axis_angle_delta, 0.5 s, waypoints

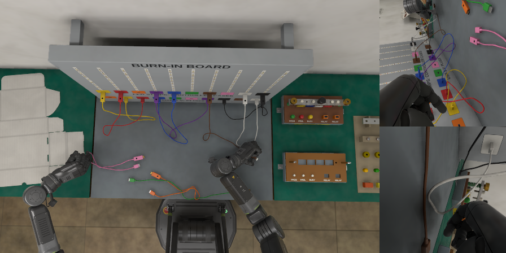R 416 -248 24, -25 -77 -58, 95 -32 0, 16, tips 17 25 107, 17 69 108, 6 44 74, -10 40 66, -21 40 59. L 411 482 163, 81 0 -59, 0 100 -1, 17, tips 15 -24 124, 15 -69 125, 6 -43 74, -10 -40 66, -21 -39 60. Base. Camera 383 61 1275, 13 -1 -99, 1 -100 1

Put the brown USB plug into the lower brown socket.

right position: -0.7 0.4 -0.6; rotation: 0.04 0.00 -1.00 9.2; gripper: 1.0; thumb: 0.1 0.3 -0.2; index: 0.1 -0.4 -0.1; middle: 0.0 0.0 -0.1; ring: 0.0 0.0 -0.1; little: 0.0 0.0 -0.1
left position: 0.0 0.0 0.0; gripper: 1.7; thumb: 0.0 0.0 0.0; index: 0.0 0.0 0.0; middle: 0.0 0.0 0.0; ring: 0.0 0.0 0.0; little: 0.0 0.0 0.0
base: 0.0 0.0 0.0
